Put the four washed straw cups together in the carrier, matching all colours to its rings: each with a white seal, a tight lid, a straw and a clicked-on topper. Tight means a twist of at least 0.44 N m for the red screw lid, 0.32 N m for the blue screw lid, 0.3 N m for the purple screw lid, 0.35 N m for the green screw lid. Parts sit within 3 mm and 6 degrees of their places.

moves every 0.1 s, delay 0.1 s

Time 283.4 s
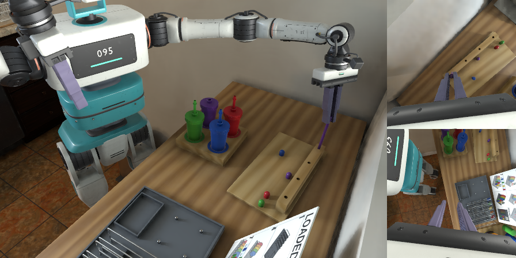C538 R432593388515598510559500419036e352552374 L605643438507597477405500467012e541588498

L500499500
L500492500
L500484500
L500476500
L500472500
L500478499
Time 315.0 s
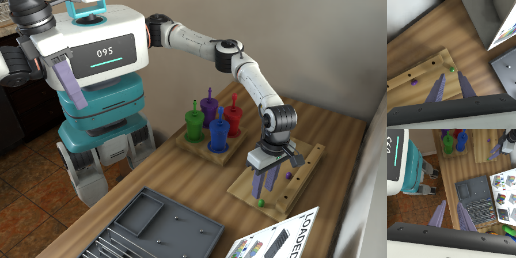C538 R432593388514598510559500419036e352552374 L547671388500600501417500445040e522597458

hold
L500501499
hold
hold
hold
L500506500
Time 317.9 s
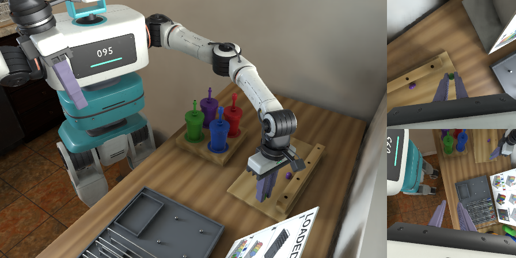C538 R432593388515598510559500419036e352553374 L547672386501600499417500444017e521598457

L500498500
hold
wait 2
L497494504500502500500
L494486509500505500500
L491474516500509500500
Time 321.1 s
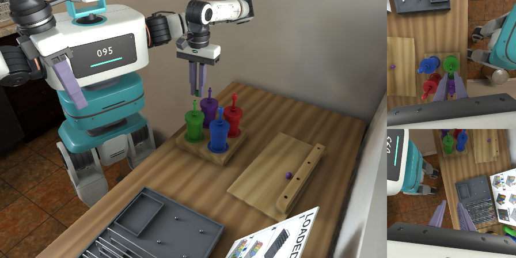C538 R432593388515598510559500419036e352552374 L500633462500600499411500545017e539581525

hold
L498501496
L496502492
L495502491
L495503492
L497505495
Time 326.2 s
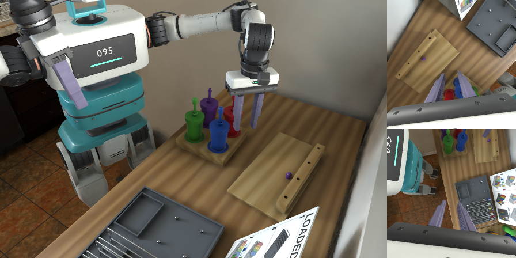C538 R432593388515598510559500419036e352552374 L536634417499600501404499473040e538578491

L544533492499482499500
L541538497500483498500
L539542501500483498500
L537543502499484499500
L535543503499484499500
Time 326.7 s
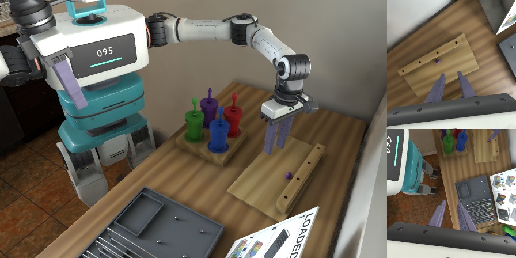C538 R432593388515598510559500419036e352552374 L559652413500600501418500443040e537587484

L532540503500485499500
L525530503500489499500
L517520502500493499500
L510511501
L505506501500498499500
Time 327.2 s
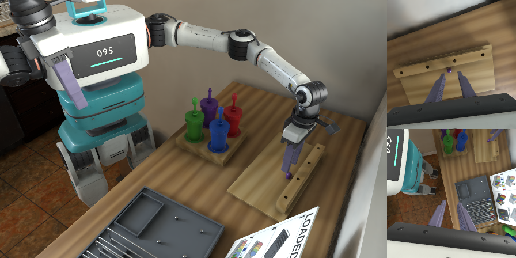C538 R432593388515598510559500419036e352552374 L573670414499600501433500426040e535596478

hold
L501501501
hold
hold
hold
L501506500
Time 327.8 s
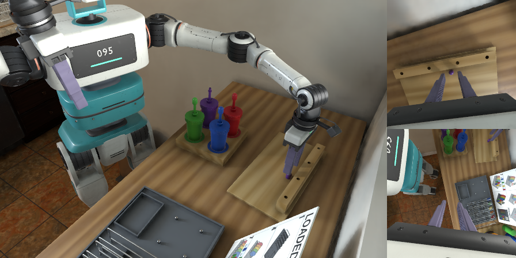C538 R432593388515598510559500419036e352552374 L574672414500600501434501425040e535597477

L502513500
L501519500
L501521500499500500500
L501516500
L500509500
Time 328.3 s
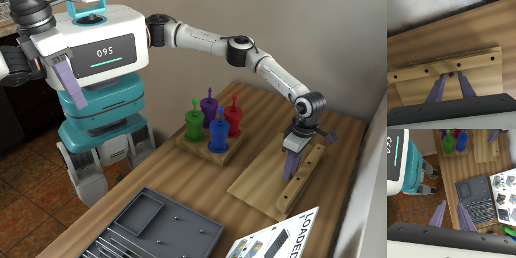C538 R432593388515598510559500419036e352552374 L575679414500600500434500425040e534600476

L500503500
L500501500
L500500500500500500460
hold
L500500500
hold
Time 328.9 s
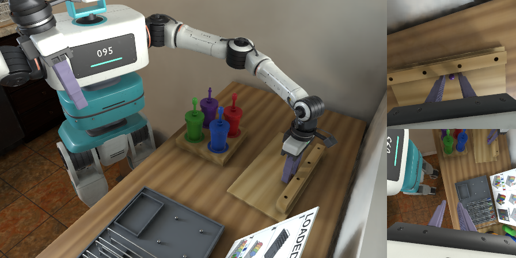C538 R432593388515598510559500419036e352552374 L575681414500600500434500425040e534602476

hold
hold
L500499500
L500495500
L500489500
L500481500
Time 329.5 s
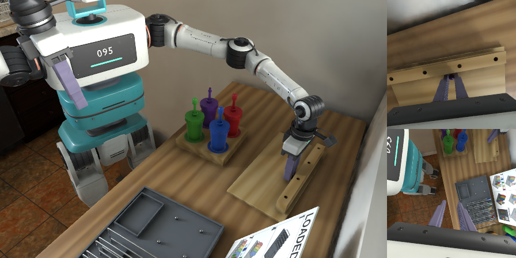C538 R432593388515598510559500419036e352552374 L575681414500600500434500425017e534601476

L500477500
L500482500
L500490500
hold
L500499500
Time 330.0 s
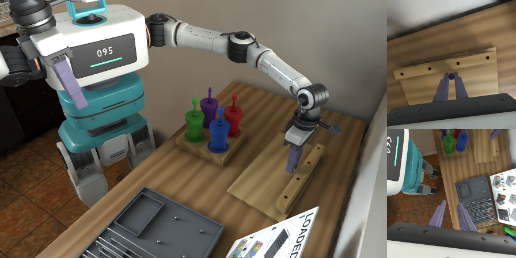C538 R432593388515598510559500419036e352552374 L575672414500600500434500425017e535597477

hold
hold
L496494503500498500500
Re499500500 L492485508500495500500e507487516
L486473514500491500500
L481464518500487501500
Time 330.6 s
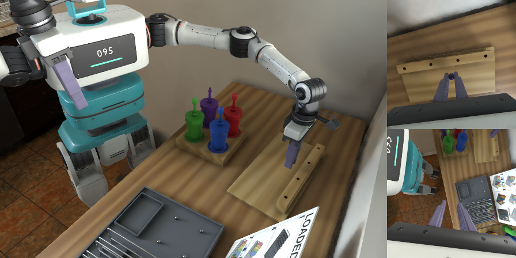C538 R432593388515598510559500419036e352552374 L573667416501600500438500421017e537594481

L478459521500484501500
L477457522501484501500
L476456522501484501500
L476457523501483502500
L474459525501483502500
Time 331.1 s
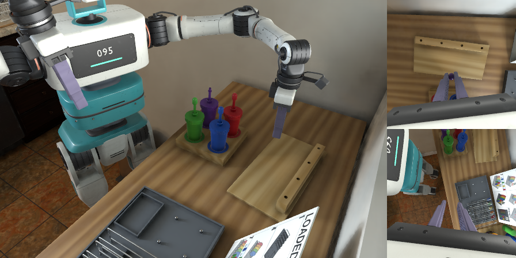C538 R432593388515598511559500419036e352552374 L560644427501600499464500407017e540584499

L472462527501483501500
L468469529500483501500
L465476532501482501500
L463486535501482501500e497498531
L462495537501483501500e496501534
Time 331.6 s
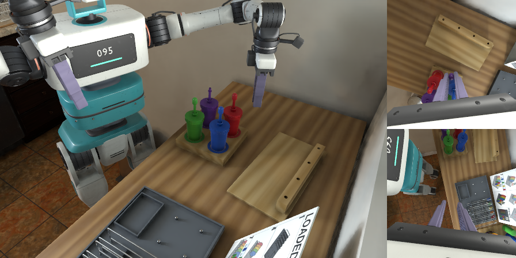C538 R432593388515598511559500419036e352552374 L544627443501600499496499400017e540579515

L461502537501484502500e495505533
L460505537501484502500
L461506537501484501500
L461507536501484501500
L462509535501484501500
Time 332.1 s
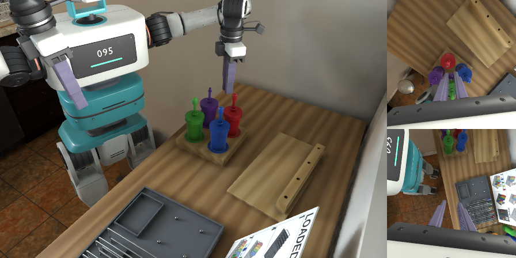C538 R432593388515598511559500419036e352553374 L523629463501600499526499404017e537582533

L465508533501486501500
L474506525501489502500
L483504516500493502500
L491503508500496501500
L495502504
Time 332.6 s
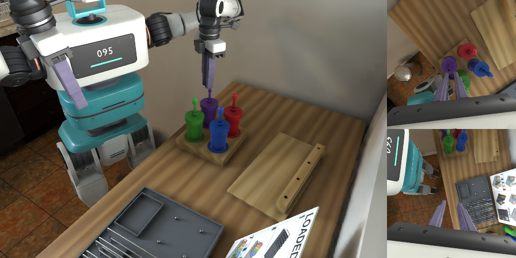C538 R432593388515598510559500419036e352553374 L508633477500600499545499411017e533587544

L498500502501499500500
hold
hold
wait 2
L503501502
L507502503
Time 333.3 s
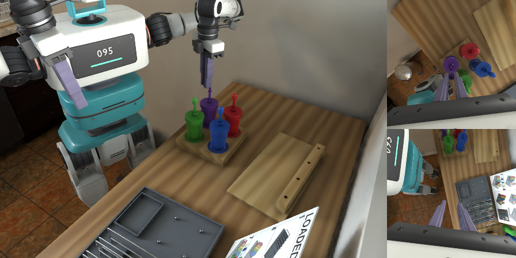C538 R432593388515598510559500419036e352552374 L508633478500600500547500412017e533588545

L509503504
L509503504
L505505503
L502508501
L500510500
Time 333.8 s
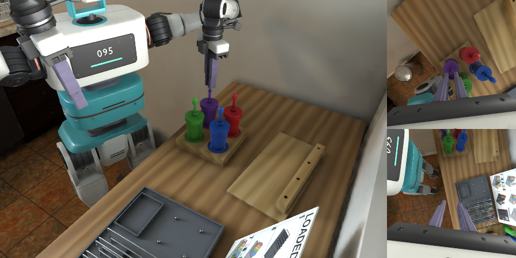C538 R432593388515598510559500419036e352552374 L511635479500600500547500412017e531590548

L500510500
L500510500
L500509500
hold
L500508501
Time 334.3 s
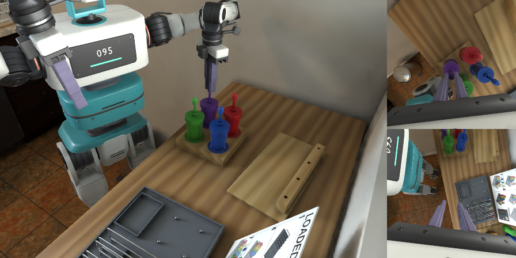C538 R431593388515598510559500419036e352552374 L511638479501600500547500412017e531591549

hold
hold
L500501501
L500495501
L500489500
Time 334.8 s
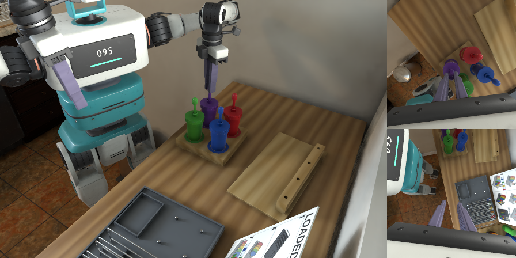C538 R432593388515598510559500419036e352553374 L511638480500600500547500412017e531591549

L500486500
L500489500
L500494500
hold
hold
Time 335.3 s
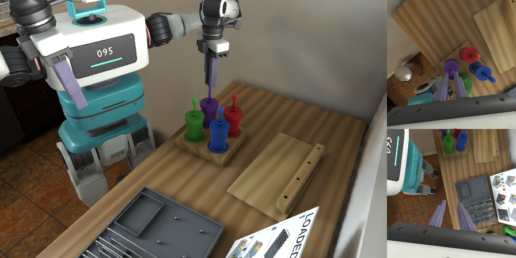C538 R432593388515598510559500419036e352552374 L511633480500600500547500412017e532590548

hold
L500506500
L500512500
L500512500
L500509500499500500523
hold
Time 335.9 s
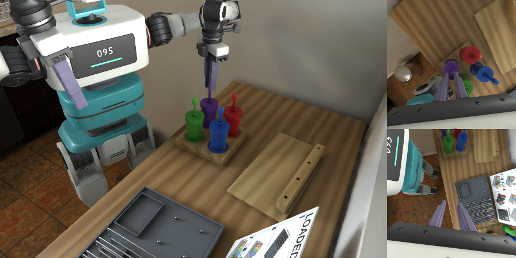C538 R432593388515598510559500419036e352552374 L512637480500600500547500412017e531591549

L500501500500500500500
hold
hold
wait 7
Le501502500
Le501502500
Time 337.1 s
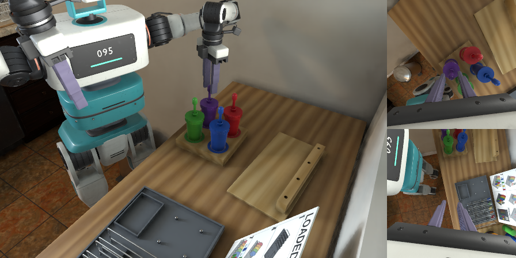C538 R432593388515598510559500419036e352552374 L511638480500600500547500412040e531591549

Le501501500
Re500499499 Le502506497
hold
hold
Re500499500 Le501507498
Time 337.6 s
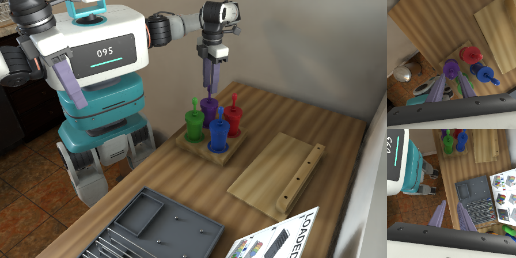C538 R432593388515598510559500419036e352553374 L511638479500600500547500412040e531593549

hold
L500501500e501505497
Re500502500 Le502507497
hold
Re500500499 Le502507496
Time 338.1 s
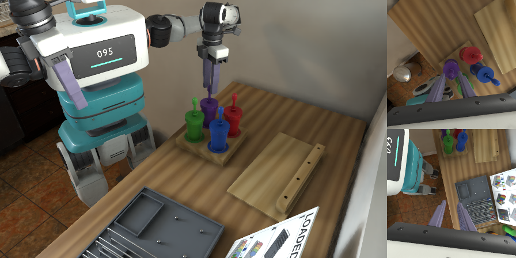C538 R432593388515598510559500419036e352553374 L511638479500600500547500412040e532596547

L500499500e502510493
L500493500e504509492
L502484501e504502493
L511478509
L523474518
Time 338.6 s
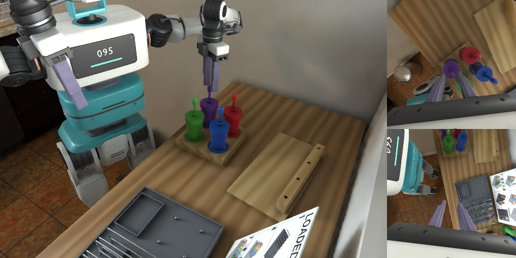C538 R432593388515598510559500419036e352553374 L512635480500600500547500412040e533599545

L533473525
L537475528
L537477528
L536479527e478479520
L528484521e482480514
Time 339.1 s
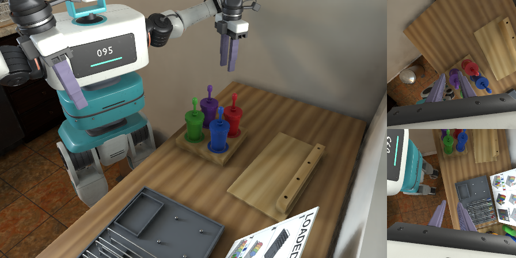C538 R432593388515598510559500419036e352553374 L529621492499600500547500412040e522585561

L518489514e487483508
L509495506e493490504
hold
L501500500
hold
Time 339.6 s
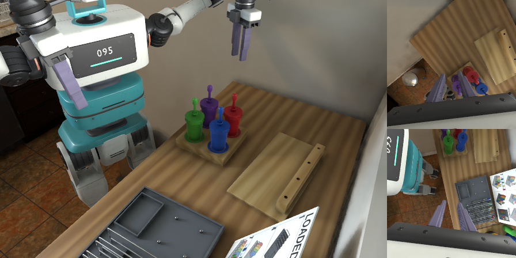C538 R432593388515598510559500419036e352553374 L537616499500600500547500412040e516578565

hold
hold
hold
hold
hold
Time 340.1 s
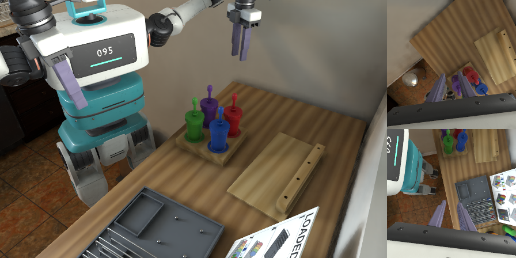C538 R432593388515598510559500419036e352553374 L538616499500600500547500412040e516578565

hold
hold
hold
hold
hold
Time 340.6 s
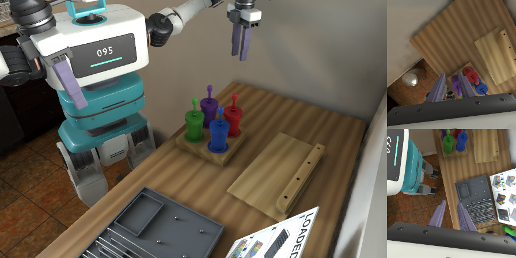C538 R432593388515598510559500419036e352553374 L538616499500600500547500412040e516578565

done
